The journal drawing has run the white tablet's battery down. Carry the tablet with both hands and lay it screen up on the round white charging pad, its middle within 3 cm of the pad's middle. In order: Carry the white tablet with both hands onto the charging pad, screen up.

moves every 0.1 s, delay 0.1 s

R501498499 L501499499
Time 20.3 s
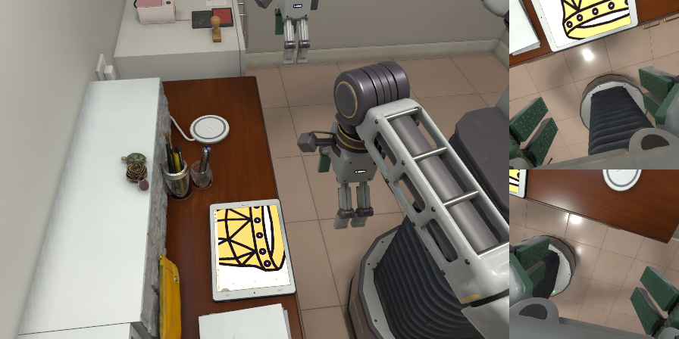C550 R520619443500600500488500599112e598576506 L538637351501600499489501599112e584599263

R501504494498502501500 L500503497502498501500
R501514485496505502500 L498510494504495502500
R501525475493509502500 L496518490507491504500
R501532467491512503500 L495523487509488505500
R502537464489514504500 L495527485510487506500
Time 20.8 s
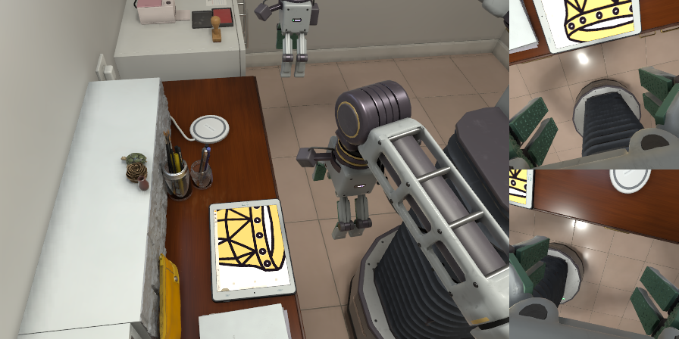C550 R520626436497600493498507600112e598578506 L537643348497600506480493598112e587602259

R504537463489514504497 L495527486510487506497
R504538464489514504500 L496527486510486506500
R503538464488514504500e496508498 L496527486510486507500
R503538464488514504500e494510497 L495527486510487507500
R503538463488514504500e492512496 L495528486510487506500
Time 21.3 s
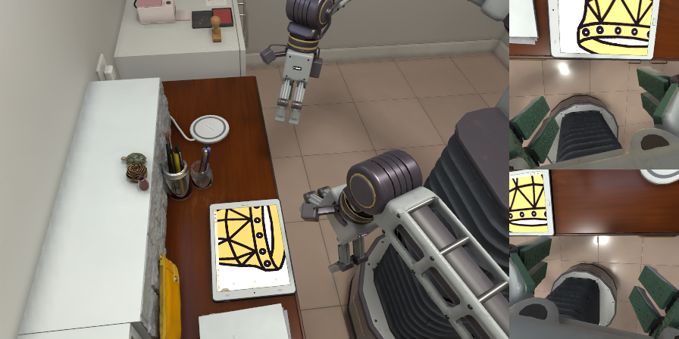C550 R521647417487596476521527594109e597584506 L534658341482596521458473587109e599611246

R502538463489514504500e488512492 L494526485510487506500
R501540463489514504500e487514492 L494529485510486506500
R499539463489514505500e485516490 L492528485510486506497
R497536464488514505497e482514487 L489525485510487507500
R496538464489513504500 L489528485510487506500
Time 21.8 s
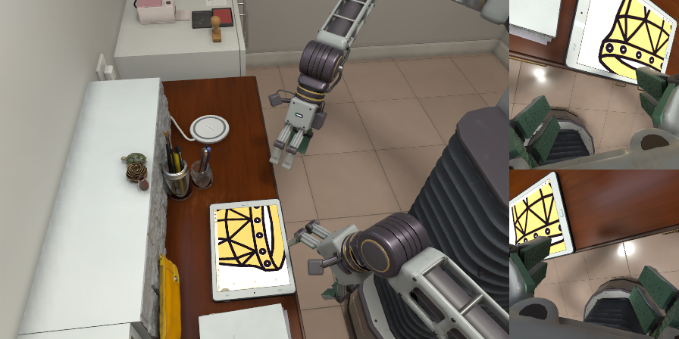C550 R520667398473589462541546579109e591590502 L530672334466589531443454568106e612618238

R494537464489513504500 L486527485510487506500
R492533467490512504500 L486523486509488506500
R493527474491510504500 L488519489507490505500
R495516484494507503500 L492511493505494503500
R499507493
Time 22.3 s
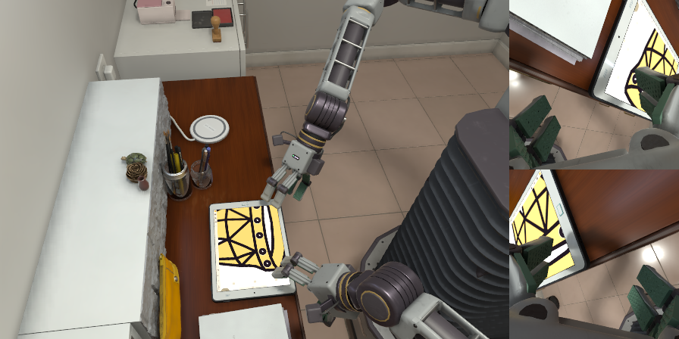C550 R517685382460580454552560560106e582600493 L523685327451580536436439548106e621625234

hold
hold
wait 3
R500497501 L501498501
hold
hold
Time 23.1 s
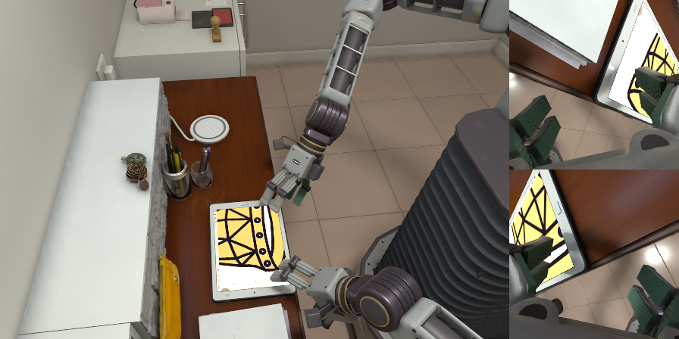C550 R517685381459579454553562559106e581603492 L523686327451579536436439546106e621626234

hold
R497506499501500499500 L497508499501499501500
R493512497502500498500 L494517499501499502500
R494516498502500498500 L495521499
R498513499 L498515500
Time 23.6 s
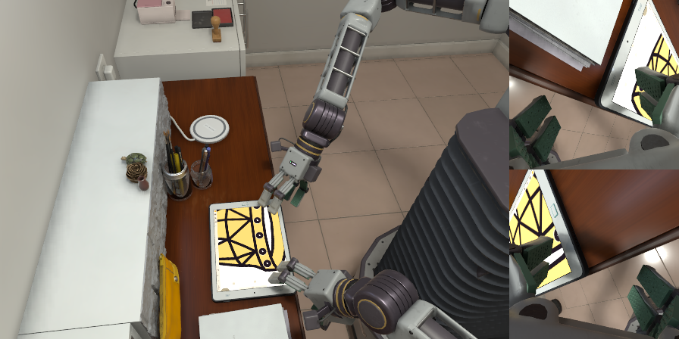C550 R515688381460580455554560559106e580603490 L522690327449578537436438545106e621628235

R504508501 L504508501
R508506502 L508504501
R514506503 L514503502
R518506503 L518503502
R521505503502499498507 L522503502
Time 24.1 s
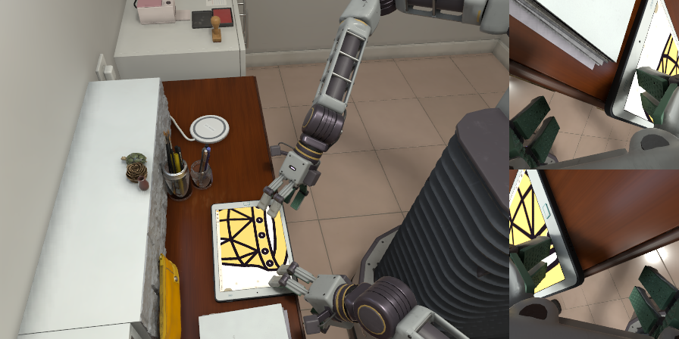C550 R516690380459579455553561559109e580605490 L523693327448577537437436544108e623629235

R522505503 L522504502499500499500
R519505503e502499502 L519504502
R516505502e501499501 L515503501
R510505502e499499499 L510503501
Re498500498
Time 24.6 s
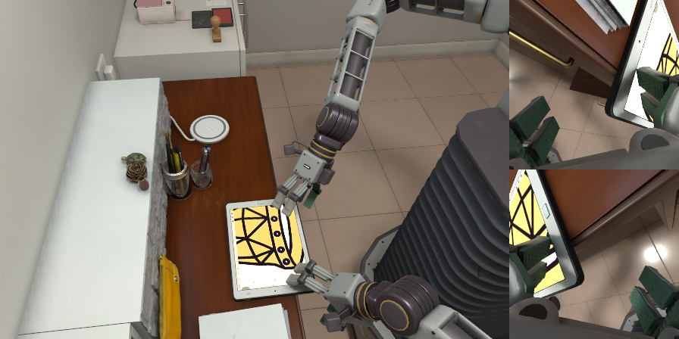C550 R524690381460579454553561559109e583605494 L532693328447576537437435544108e628629233

hold
hold
R502499501499498501490 L501498501501502501492
R501494500496496504500 L500492501503503504483
R498492499493492506483 L499490501505504507500
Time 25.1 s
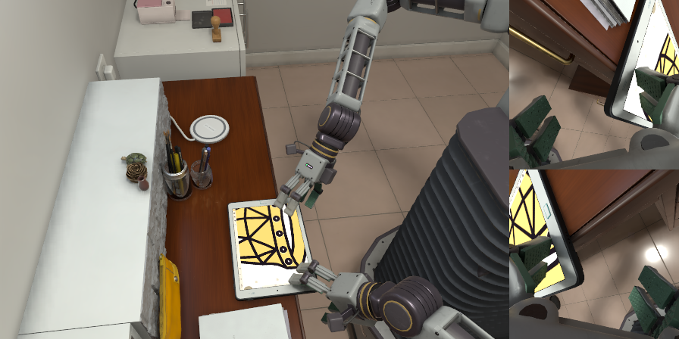C550 R525690382459578452550563559105e584605494 L532692328446574539439433543101e628628232

R497493499491489507482 L499493501506504509489
R496494500490488507500 L498493501507504510500
R497496500489488507489 L499494501507504510490
R497495499488488507500 L499495502508504510500
R498495499488489507488 L500496502508505510488
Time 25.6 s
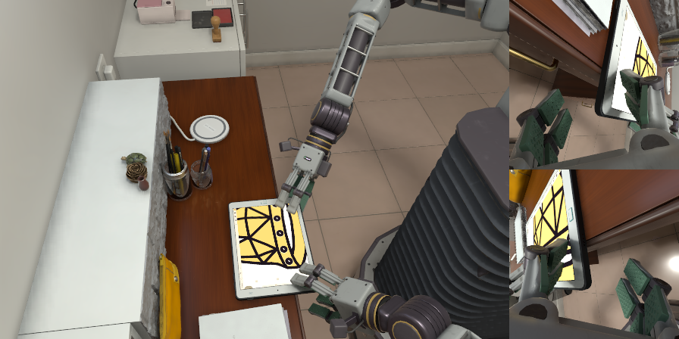C550 R523687381462563432531578554075e588604498 L531689329438560551454420538075e634628230

R498494498487491507500 L501496501509505510500
R500494498486492507486 L503496502510505511486
R503495497485495506500 L503495503511504512500
R505496497485498506488 L503495503512504512487
R505497497485503506500 L503495503511504511500
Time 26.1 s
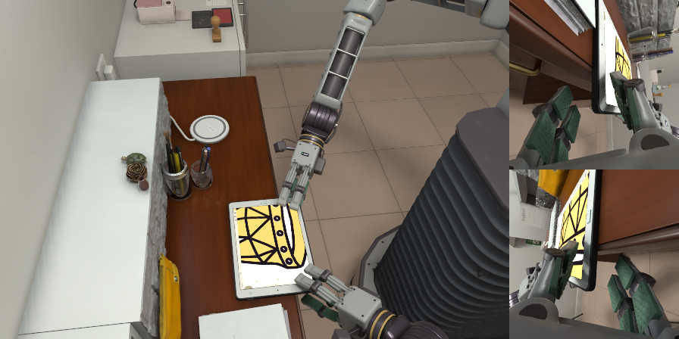C550 R522685380466539414515592536051e584599496 L531687330434537565474407526051e639630229

R504496497487507506491e514532506 L502496502509503509491e498503502
R504496498488510506500e514529505 L501496502509502508500
R503496497489512506494e512528502 L500496501508502508494
R503497498491514506500 L500497501507502507500
R502497497492516506495 L500496501507501507495
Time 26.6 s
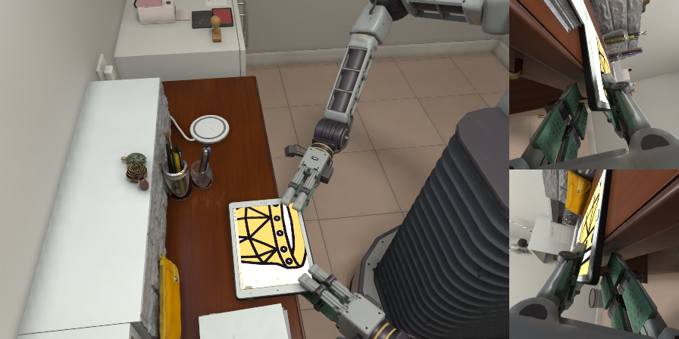C550 R524684378451516415508599513032e591613499 L531686331433515573490401511032e640633231

R502497498493517506500 L500497501507501506500
R502497497494516506497 L500497501506501505500
R501497498496514505500 L500497501504501504500
R501498498497511503500 L501498501503500503500
R501498499498508502500 L501498500502500502500
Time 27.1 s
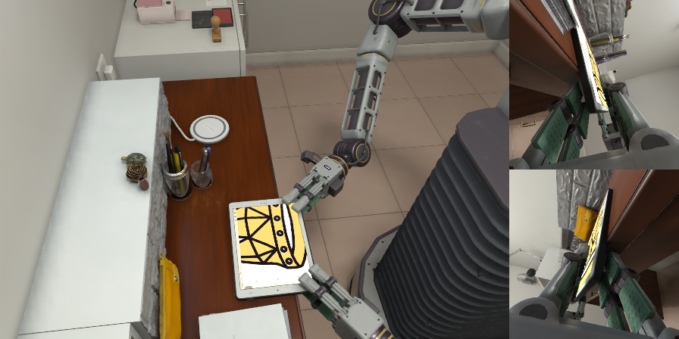C550 R524683377429502430501600502025e595625497 L531685332434502575499400501027e639636233

L501498500501500501497
hold
R500499500500500500475 L501499500500500500473
hold
R501498500
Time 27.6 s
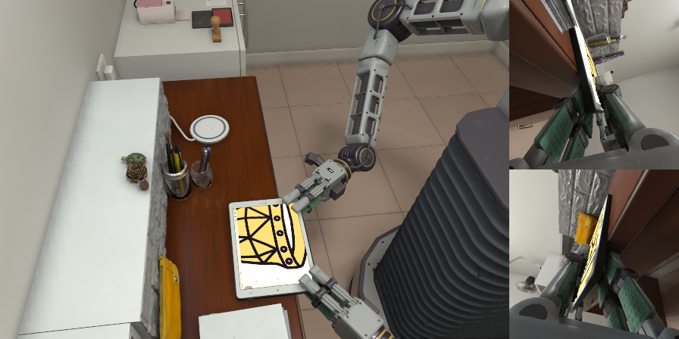C550 R524683377425500434500600500018e595628495 L531685332434500575500400500009e639637233

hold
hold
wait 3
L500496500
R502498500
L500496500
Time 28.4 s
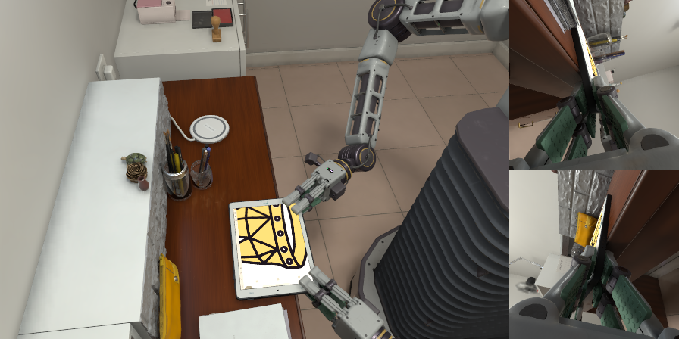C550 R524683377425500434501600500009e595628495 L531685332434500575499400500009e639637233

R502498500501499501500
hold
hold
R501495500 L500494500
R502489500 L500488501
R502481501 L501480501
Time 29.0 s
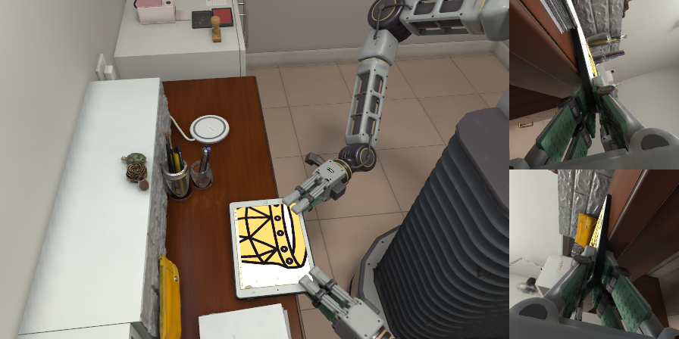C550 R524682377425500434501600499009e595628495 L531684331434500575499400500009e639636233

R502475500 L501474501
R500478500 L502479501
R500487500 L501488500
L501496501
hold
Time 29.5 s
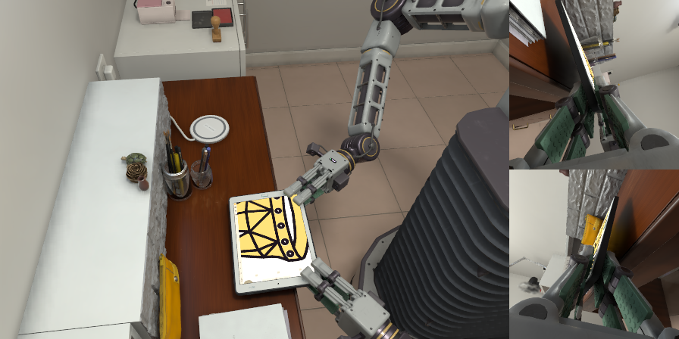C550 R524674377425501434501600500013e597624499 L531676331433500574499400500013e640633230

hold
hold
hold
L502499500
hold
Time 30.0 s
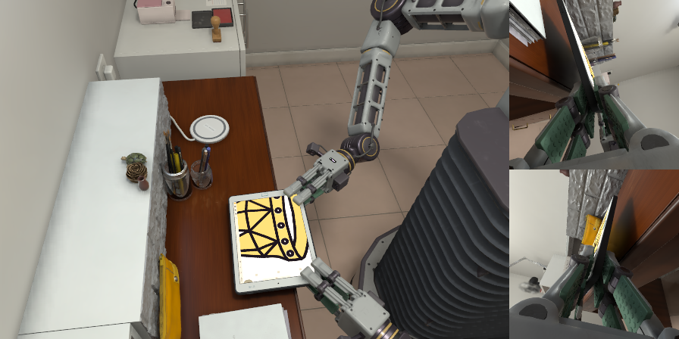C550 R524674377425501433501600500009e597624499 L531676332433500575499400500009e640633231

hold
L501498501
hold
R500497502 L501496503
R499491510 L500491511
R498486522 L499486523
R497485538e517478520 L497485538
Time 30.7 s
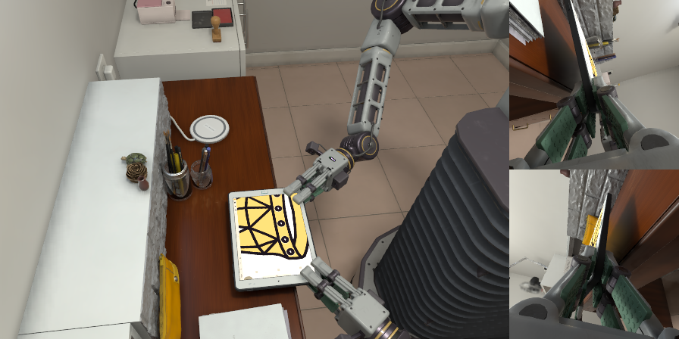C550 R524673378426501433501600500009e597623500 L531675333433500574500400500009e640634231

R496488550e523475523 L496487550
R495492555e526476522 L495492556
R495496557e526479519 L495496557
R494497556 L495498556
R494497556 L495498556
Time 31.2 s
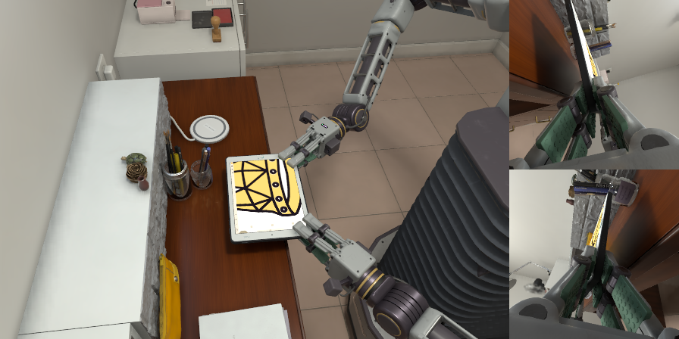C550 R521669403426500432501600500009e610611511 L528671358433501574499400500009e637651245

R494497556 L495498556
R494497557 L495498557
R494497556 L496499556
R494496556 L496498556
R493496555500502500500 L495498555500501499500
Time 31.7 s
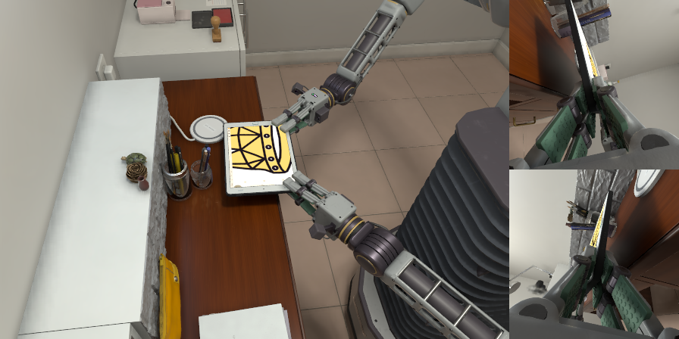C550 R518669432427501432501600500009e622602517 L524671387433500574500400500009e634669273

R490495553500503498500 L493496553500501498500
R483494551501503496500 L486495551501501496500e486504557
R474492546502502494500 L477494546501501494500e476495551
R462492536502502493500 L465493536500501493500e463486539
R453493525502503493500 L457493525500501493500
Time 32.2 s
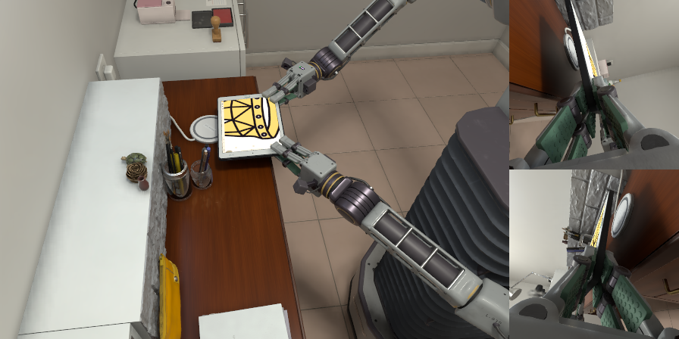C550 R511668460427506432508600500009e627598519 L517669414433504574492400498009e629674303

R452495514501503495500 L455495514500501495500
R455497506501503497500e468509489 L459497506500501497500
R463501500e467509487 L467501501500501499500
R471505498 L475505498
R482510498501502500500 L485509498
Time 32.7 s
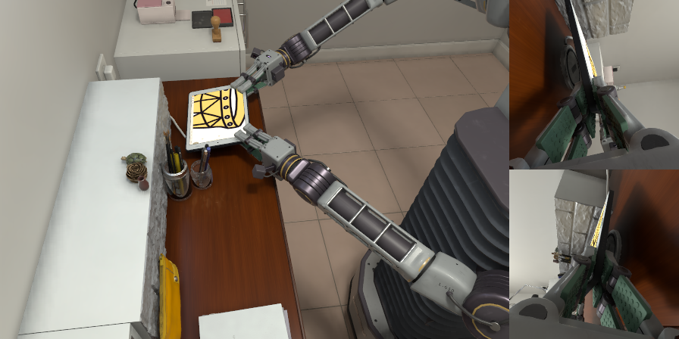C550 R488668467428514432517598501009e614602515 L495670422434509575483402497009e606661310

R490511498 L493510498
R496507499501502501500 L499505498
L502500498
R500497499
hold
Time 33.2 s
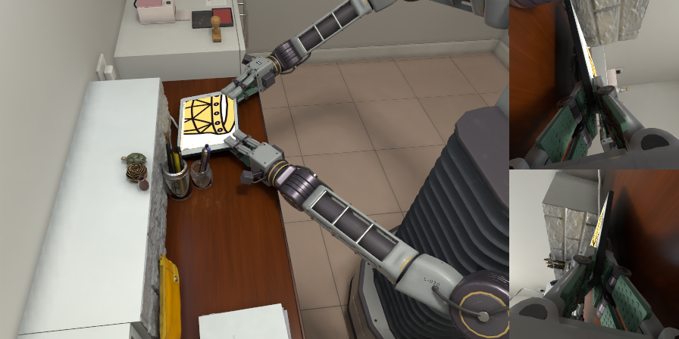C550 R483673467428514433518598501009e608606511 L489674422434510575483401498009e598653307

R500498499
R499502499 L502501499
R499506499501502501511 L502505499500500500511
L502504498
R500501499
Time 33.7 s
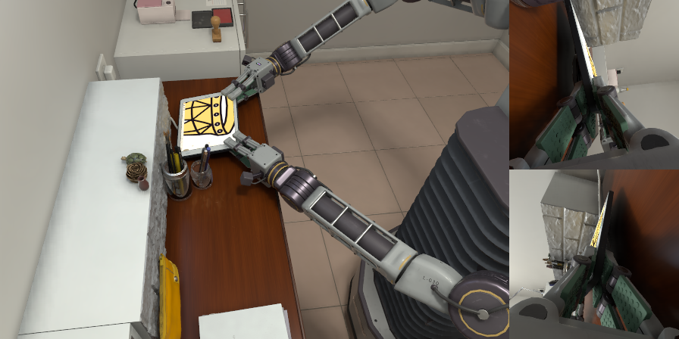C550 R483674467427514433518598501010e607606511 L489676422434510575483402498009e597652307

L502498498
R501498499501501499512 L502498499499501500512
R500496500505504496500 L501497500493503497500
R498494500508509492516 L501494501487506495516
R498493500510511490500 L502492503484507494500
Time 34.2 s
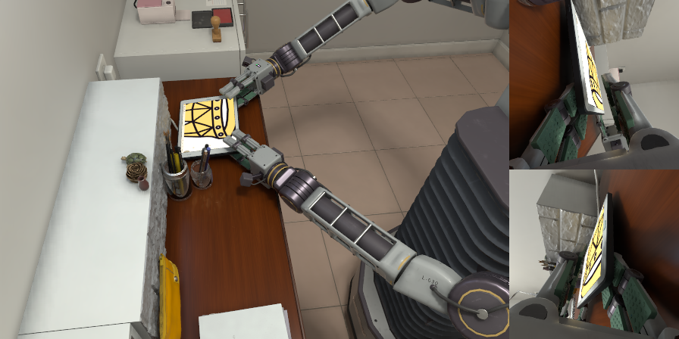C550 R482675467425517436519598504032e608606511 L489677421436514575481402502033e596651306

R498494499510511490505 L501493503483507494505
R499497500510512490500 L502497503482508493500
R500500501510512490500 L503500501482508493500
R501501502510512490500 L504502500483507493500
R503501502510511491500 L505501498484507493500
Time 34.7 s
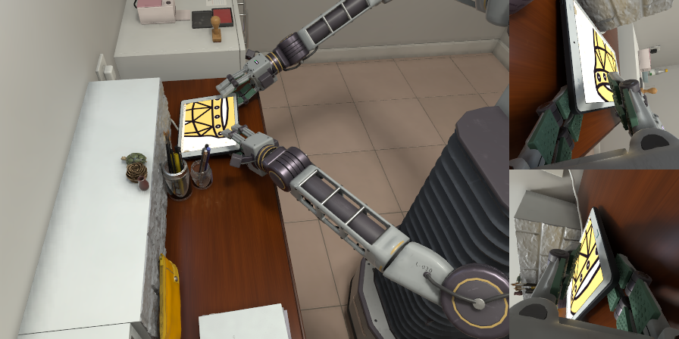C550 R481674467419541457538591514046e613600515 L489676423449543574473410534046e588641306

R508500502506507494500 L507499494490505496500
R513499503 L508498489
R516499504 L510500486
R517499504 L510498486500500500500
R517499504 L510498486
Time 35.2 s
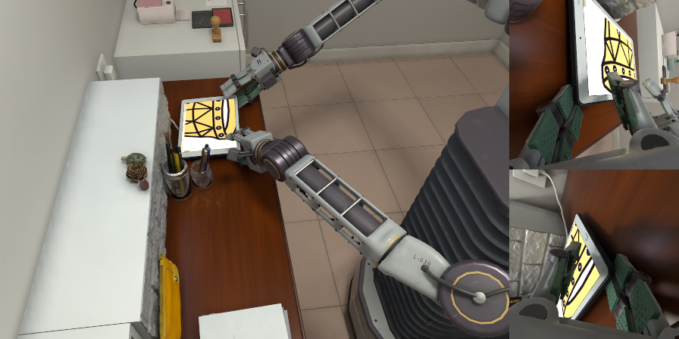C550 R485674469419551470548586518046e616597516 L492677419457557570470418549046e585636304

R516496505 L510496486
R518488503 L514488492
R520479502 L519479498
R521471501 L521471502
R521468501 L521467502
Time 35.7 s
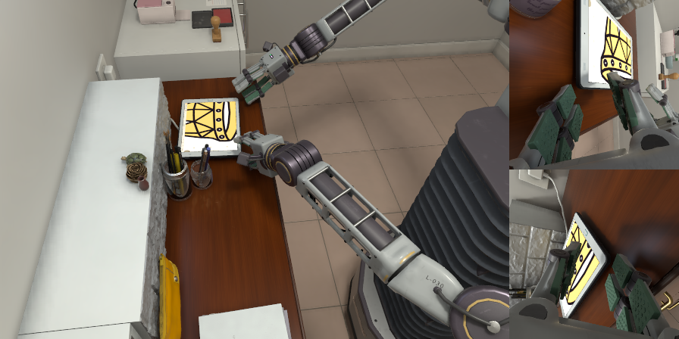C550 R494670472419551470548586518046e626595519 L499673415457557570470418549046e586638295

R519468500 L518468502
R512480499 L511480501
R504493498 L504492499
L501499499
hold
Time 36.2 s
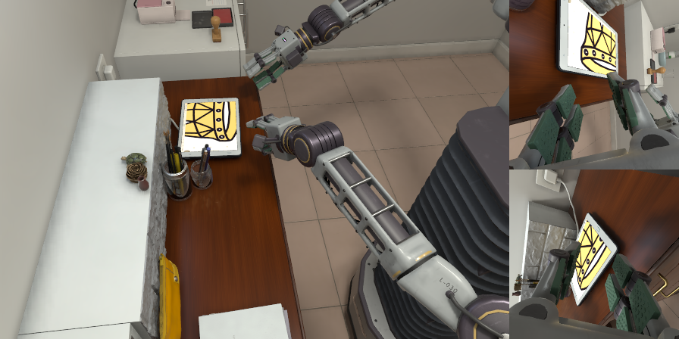C550 R501660473420551470548586518046e637594521 L505662415457557570470418549046e586636291

hold
hold
R501497498
L501498499
hold
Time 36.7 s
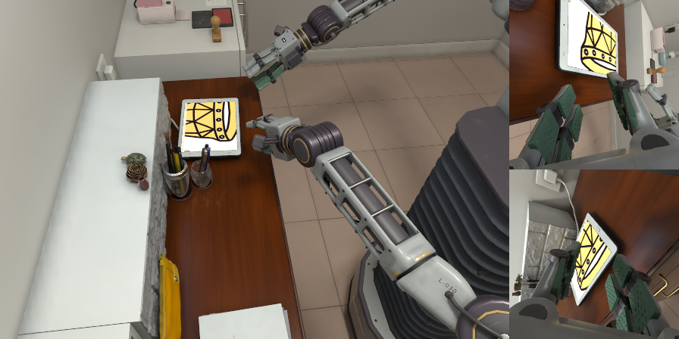C550 R501660473420551470548586518046e637594521 L505662416457557570470418549046e586636291

hold
hold
L502498499
hold
L501498499
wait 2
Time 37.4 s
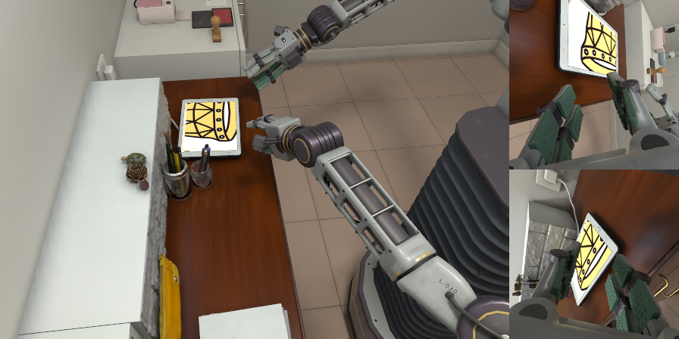C550 R500660472420551470548586518046e637594521 L506662415457557570470418549046e586636291

hold
hold
hold
hold
hold
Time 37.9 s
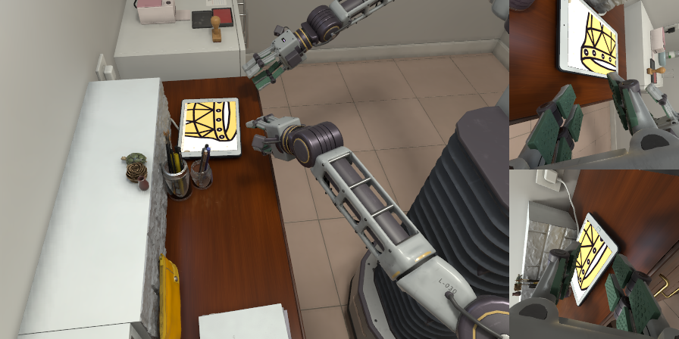C550 R500660472420551470548586518046e637594521 L505662415457557570470418549046e586636291

done
